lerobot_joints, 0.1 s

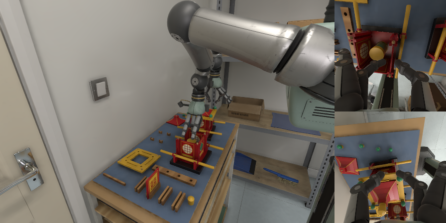R joints 120 59 -125 114 -75 9 -39, 472 -345 192, 1 0 -100, -100 0 -1, 26, tips 0 -23 145, 23 102 129, 0 21 147, -23 103 129. L joints 111 -1 -119 101 -64 16 -81, 454 -17 150, 1 10 -99, -1 -99 -10, 19, tips 0 20 145, 23 -93 137, 0 -17 147, -23 -93 137. Torso joints 790. Base. Camera 188 670 556, 48 -79 -39, -86 -51 -5
{"right_j1.pos": 119.7, "right_j2.pos": 59.2, "right_j3.pos": -125.5, "right_j4.pos": 114.0, "right_j5.pos": -75.2, "right_j6.pos": 9.2, "right_j7.pos": -38.5, "right_grip.pos": 21, "right_thumb_x.pos": 0.0, "right_thumb_y.pos": -22.6, "right_thumb_z.pos": 145.1, "right_index_x.pos": 23.0, "right_index_y.pos": 102.3, "right_index_z.pos": 129.4, "right_middle_x.pos": 0.0, "right_middle_y.pos": 21.1, "right_middle_z.pos": 146.6, "right_ring_x.pos": -23.0, "right_ring_y.pos": 102.6, "right_ring_z.pos": 129.0, "left_j1.pos": 111.0, "left_j2.pos": -0.9, "left_j3.pos": -119.1, "left_j4.pos": 100.6, "left_j5.pos": -63.6, "left_j6.pos": 15.8, "left_j7.pos": -81.4, "left_grip.pos": 15, "left_thumb_x.pos": 0.0, "left_thumb_y.pos": 19.6, "left_thumb_z.pos": 145.1, "left_index_x.pos": 23.0, "left_index_y.pos": -92.6, "left_index_z.pos": 137.5, "left_middle_x.pos": 0.0, "left_middle_y.pos": -17.3, "left_middle_z.pos": 146.6, "left_ring_x.pos": -23.0, "left_ring_y.pos": -93.3, "left_ring_z.pos": 136.7, "t1.pos": 790.1, "forward.pos": 0.0, "left.pos": 0.0, "turn_left.pos": 0.0}

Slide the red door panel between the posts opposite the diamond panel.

{"right_j1.pos": 119.7, "right_j2.pos": 59.1, "right_j3.pos": -125.4, "right_j4.pos": 114.0, "right_j5.pos": -75.2, "right_j6.pos": 9.2, "right_j7.pos": -38.4, "right_grip.pos": 20, "right_thumb_x.pos": 0.0, "right_thumb_y.pos": -22.5, "right_thumb_z.pos": 145.2, "right_index_x.pos": 23.0, "right_index_y.pos": 102.4, "right_index_z.pos": 129.7, "right_middle_x.pos": 0.0, "right_middle_y.pos": 20.9, "right_middle_z.pos": 146.6, "right_ring_x.pos": -23.0, "right_ring_y.pos": 102.6, "right_ring_z.pos": 129.1, "left_j1.pos": 114.6, "left_j2.pos": 4.1, "left_j3.pos": -116.7, "left_j4.pos": 104.1, "left_j5.pos": -65.9, "left_j6.pos": 18.0, "left_j7.pos": -78.2, "left_grip.pos": 25, "left_thumb_x.pos": 0.0, "left_thumb_y.pos": 24.7, "left_thumb_z.pos": 145.0, "left_index_x.pos": 23.0, "left_index_y.pos": -102.0, "left_index_z.pos": 129.6, "left_middle_x.pos": 0.0, "left_middle_y.pos": -23.5, "left_middle_z.pos": 146.6, "left_ring_x.pos": -23.0, "left_ring_y.pos": -102.3, "left_ring_z.pos": 129.9, "t1.pos": 790.0, "forward.pos": 0.1, "left.pos": 0.0, "turn_left.pos": 0.0}
